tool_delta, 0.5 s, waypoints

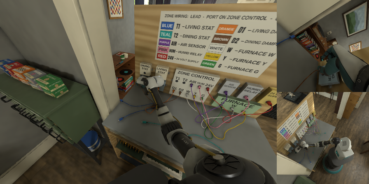R 18 489 650, -7 86 51, -84 -32 43, 17, tips 15 24 124, 15 70 125, 7 43 74, -10 40 66, -22 40 58. Base. Head -25 39. Camera 1474, 1 65 76, 100 -1 0

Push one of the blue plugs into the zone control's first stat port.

R624488478510563529500t501500500i500500500m500500499r500500500l501499501 B500500500
